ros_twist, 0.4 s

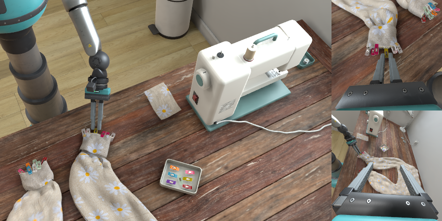R 399 -60 443, 0 82 -57, 90 25 35, 80. L 170 204 15, 70 -13 -71, -19 -98 -1, 10. Camera 810 302 1136, -52 12 -85, 12 99 6

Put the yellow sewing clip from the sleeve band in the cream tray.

right_twist: {linear: {x: 0.000, y: 0.000, z: 0.000}, angular: {x: 0.00, y: 0.00, z: 0.00}}
right_gripper: {position: 0.080}
left_twist: {linear: {x: -0.042, y: 0.007, z: 0.000}, angular: {x: 0.00, y: 0.00, z: 0.00}}
left_gripper: {position: 0.008}
